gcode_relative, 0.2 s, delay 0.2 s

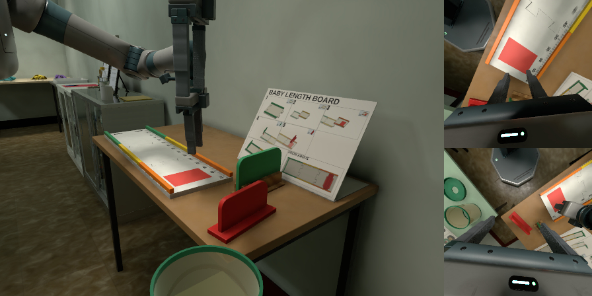R 434 -200 325, -1 1 -100, 60 80 0, 128. L 529 6 127, 7 8 -99, 70 70 11, 46. Base. Camera 204 -731 383, 47 83 -31, 87 -49 1

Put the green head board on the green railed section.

T1 G91 G1 X5.5 Y-17.9 Z-13.2 A-0.1 B0.0 C-2.8 S128.0
T2 G91 G1 X42.2 Y-32.0 Z5.5 A-1.7 B0.2 C15.4 S46.2
